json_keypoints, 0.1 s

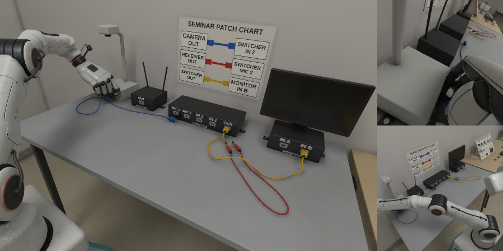R 662 384 19, 24 2 -97, 17 -99 2, 4, tips 23 50 154, 26 86 156, 9 64 89, -14 61 79, -32 59 72. Base. Camera 41 -486 467, 73 45 -51, 56 -83 6
{"arm": {"points": [632.5, 382.0, 134.9, 659.8, 396.2, 18.3, 663.9, 372.5, 18.8], "thumb": [23.5, 49.8, 154.3], "index": [25.9, 85.9, 156.1], "middle": [9.4, 64.3, 89.4], "ring": [-14.3, 60.8, 79.4], "little": [-31.6, 59.0, 72.1]}, "base": [0.0, 0.0, 0.000]}

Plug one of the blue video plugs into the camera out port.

{"arm": {"points": [636.1, 383.4, 134.1, 663.5, 395.8, 17.5, 667.1, 376.1, 18.0], "thumb": [27.3, 68.5, 145.4], "index": [28.3, 67.7, 146.3], "middle": [9.0, 64.1, 89.6], "ring": [-14.5, 60.9, 79.1], "little": [-31.1, 59.0, 72.1]}}
